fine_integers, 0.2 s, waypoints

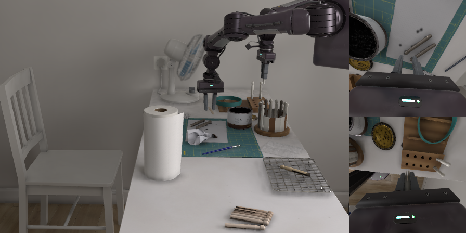R 488 -240 175, 0 0 -100, 74 -67 0, 12. L 582 94 81, 0 0 -100, 70 72 0, 25. Base. Camera -503 1811 687, 57 -76 -31, -80 -60 0
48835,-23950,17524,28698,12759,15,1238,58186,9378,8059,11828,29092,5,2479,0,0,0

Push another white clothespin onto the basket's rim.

46278,-19281,17417,25981,17675,12,0,58242,9738,8690,5640,30909,22,2479,19,7,1
